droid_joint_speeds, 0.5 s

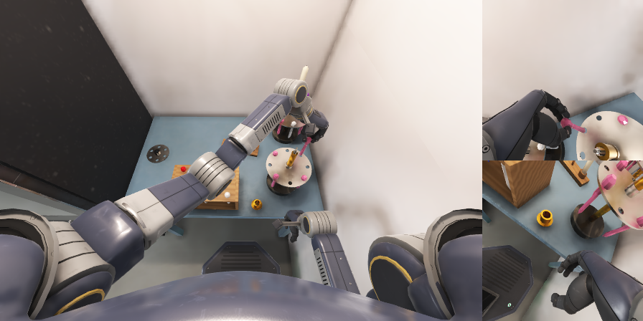R joints -4 -34 1 116 0 -69 4, 213 -191 63, -42 1 -91, 91 0 -42, 41, tips 15 19 124, 24 75 126, 7 74 125, -10 40 66, -22 39 60. L joints -34 60 -15 43 35 -71 -36, 502 -251 272, 0 -2 -100, -19 98 -2, 13, tips 15 -32 124, 24 -59 126, 6 -61 126, -10 -43 56, -22 -42 51. Torso joints 700. Base. Head 0 59. Camera 100 -2 785, 52 0 -86, 0 -100 0

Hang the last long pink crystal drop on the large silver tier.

[0.00, 0.00, 0.00, 0.00, 0.00, 0.00, 0.00, 0.58, 0.000, 0.000, 0.000, 0.000, 0.000, 0.000, 0.000, 0.000, 0.000, 0.000, 0.000, 0.000, 0.000, 0.000, 0.000, -0.03, -0.13, 0.02, -0.24, 0.04, 0.32, -0.19, 1.00, 0.000, 0.000, 0.000, 0.000, 0.000, 0.000, 0.000, 0.000, 0.000, 0.000, 0.000, 0.000, 0.000, 0.000, 0.000, 0.000, 0.000, 0.000, 0.000, 0.00, 0.00]
